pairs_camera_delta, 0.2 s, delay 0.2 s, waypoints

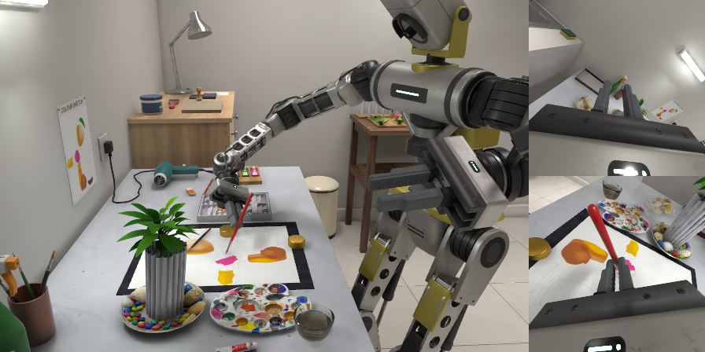R -74 125 1115, 23 76 -61, -74 -27 -62, 8. L 141 20 497, -99 14 -9, -16 -74 66, 22. Base. Camera 572, 0 -94 -34

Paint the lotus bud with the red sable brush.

R: position x=-22 y=+5 z=-13 rotation rx=+0.0 ry=-0.1 rz=-0.1 grip=-8 | L: position x=+0 y=+0 z=+0 rotation rx=+0.4 ry=+0.2 rz=+0.2 | base forward=+0 left=+0 turn_left=+0.0
